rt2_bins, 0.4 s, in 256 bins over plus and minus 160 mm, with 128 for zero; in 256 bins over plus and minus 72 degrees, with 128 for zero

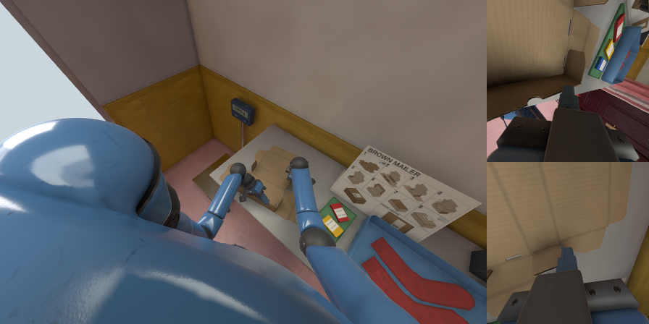R 622 29 62, 33 0 -94, 94 -1 33, 0. L 407 93 81, -1 -72 -69, -2 -69 72, 0. Base. Camera 89 36 857, 49 29 -82, 51 -86 0

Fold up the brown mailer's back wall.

0 100 129 146 128 128 128 255 128 128 128 128 128 128 255 128 128 128
